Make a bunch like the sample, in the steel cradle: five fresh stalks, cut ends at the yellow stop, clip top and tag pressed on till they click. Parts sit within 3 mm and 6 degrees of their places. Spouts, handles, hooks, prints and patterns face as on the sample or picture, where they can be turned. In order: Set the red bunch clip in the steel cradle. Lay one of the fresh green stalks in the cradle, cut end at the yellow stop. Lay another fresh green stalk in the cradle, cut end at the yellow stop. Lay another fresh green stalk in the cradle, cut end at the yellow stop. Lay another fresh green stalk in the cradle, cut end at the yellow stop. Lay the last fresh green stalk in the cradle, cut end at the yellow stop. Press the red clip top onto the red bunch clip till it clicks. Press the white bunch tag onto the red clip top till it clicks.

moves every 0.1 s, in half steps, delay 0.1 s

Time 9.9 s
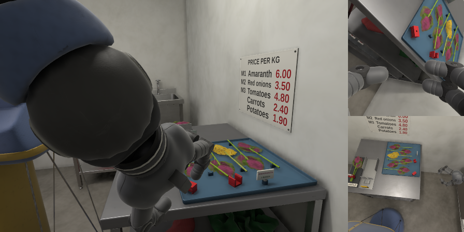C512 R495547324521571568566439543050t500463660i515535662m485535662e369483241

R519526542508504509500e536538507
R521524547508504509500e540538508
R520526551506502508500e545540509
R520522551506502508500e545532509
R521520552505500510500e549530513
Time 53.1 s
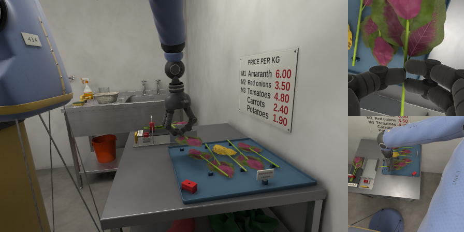C512 R500557439504600507408506462000t500488659i515507660m485508660e486414343

R472494558499460502500
R472498558499462502500e513496556
R472498560500460503500e511492562
R472498560500460503500
R472498558500460503500
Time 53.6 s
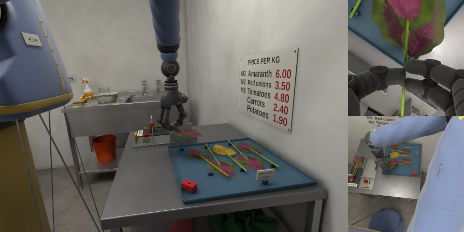C512 R493557454499600506427504431000t500488659i515507660m485508660e489411359

R472498558502460501500
R472498558502462501500
R472498558502462501500
R472498560502460501500
R472498560503460503500e501494564
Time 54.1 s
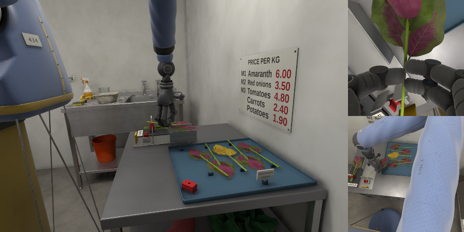C512 R486557469496600506457504410000t500488659i515507660m485508660e490411375

R472500560503462503500e500494558
R472502558503462503500e499502560
R473508556503462503500e499508560
R475514555503462503500e500512555
R476522550504464501500
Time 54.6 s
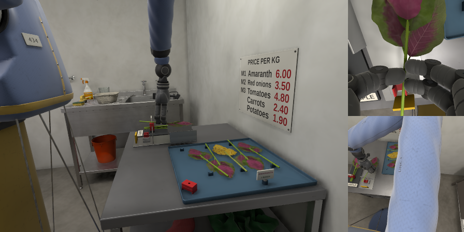C512 R479559484491599506491505400000t500488659i515507660m485508660e490410391

R479530543504468501500
R484540531503478500500
R491548516500488500500
R496542507
R497528503
